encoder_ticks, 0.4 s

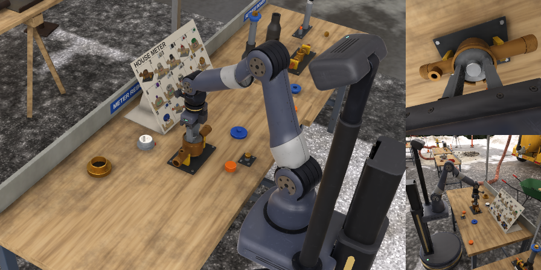R joints 14 33 91 0 57 -14, 481 -104 100, -1 0 -100, 1 -100 0, 34. Torso joints 506. Base. Camera -198 1167 1314, 34 -68 -64, -87 -49 6
2205,2418,3083,2045,2694,1888,34,506,0,0,2048

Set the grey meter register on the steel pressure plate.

2169,2471,2940,2045,2781,1813,71,506,0,0,2048
